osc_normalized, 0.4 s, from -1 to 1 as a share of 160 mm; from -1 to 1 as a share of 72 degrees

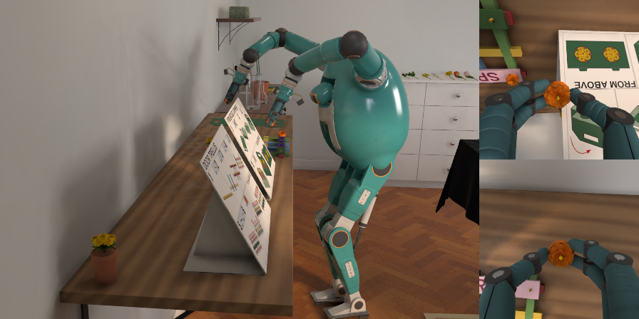R 512 -297 173, 43 -5 -90, -15 -99 -2, 22, tips 0 -20 145, 12 19 146, -12 19 146. L 427 214 172, 42 -3 -91, 27 96 9, 22, tips 0 20 145, 12 -20 146, -12 -19 146. Base. Camera 912 2198 582, -17 -95 -27, -98 18 1

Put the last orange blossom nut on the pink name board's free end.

[0.000, 0.000, 0.000, 0.000, 0.000, 0.000, 0.90, 0.000, 0.000, 0.000, 0.000, 0.000, 0.000, 0.000, 0.000, 0.000, 0.000, 0.000, 0.000, 0.000, 0.000, 0.000, 0.89, 0.000, 0.000, 0.000, 0.000, 0.000, 0.000, 0.000, 0.000, 0.000, -0.036, -0.089, -0.005]
